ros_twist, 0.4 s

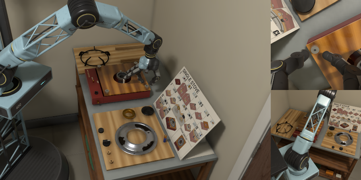R 639 490 127, 0 0 -100, -99 -13 0, 30, tips 0 -28 176, 30 125 157, 0 26 178, -30 124 157. Base. Camera 999 -851 1247, -23 72 -65, 93 37 8

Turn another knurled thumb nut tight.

twist: {linear: {x: 0.002, y: -0.004, z: -0.001}, angular: {x: 0.00, y: 0.00, z: 0.11}}
gripper: {position: 0.030}
thumb: {thumb_x: 0.000, thumb_y: 0.000, thumb_z: 0.000}
index: {index_x: 0.000, index_y: 0.000, index_z: 0.000}
middle: {middle_x: 0.000, middle_y: 0.000, middle_z: 0.000}
ring: {ring_x: 0.000, ring_y: 0.000, ring_z: 0.000}
cmd_vel: {linear: {x: 0.000, y: 0.000}, angular: {z: 0.000}}
